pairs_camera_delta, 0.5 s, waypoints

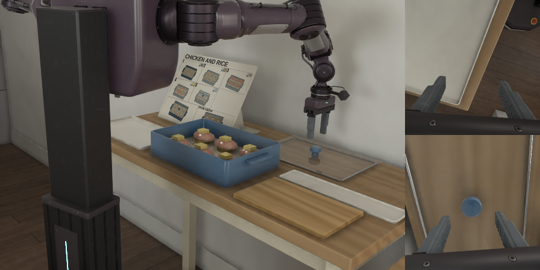R 381 -9 1545, -2 95 31, -73 20 -65, 64. L -341 -141 1696, -2 95 31, -54 25 -80, 76. Base. Camera 560, 2 -95 -31

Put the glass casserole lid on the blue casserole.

R: position x=-1 y=+55 z=+18 | L: position x=-1 y=+0 z=+0 rotation rx=+0.0 ry=+0.0 rz=+0.0 | base forward=+0 left=+0 turn_left=+0.0
